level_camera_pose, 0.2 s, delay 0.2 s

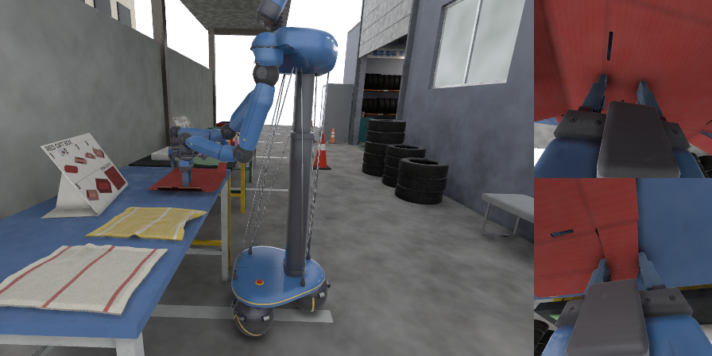R -540 415 1726, 3 100 0, -100 3 0, 53. L -404 417 1426, 0 100 0, -2 0 100, 56. Base. Camera 1232, 1 26 97, 100 -3 0
R365604681503600500400503500053 L399604607500600500498500600056 B500500500

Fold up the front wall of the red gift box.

R365603681490600500400490500048 L399607606500600500498500600056
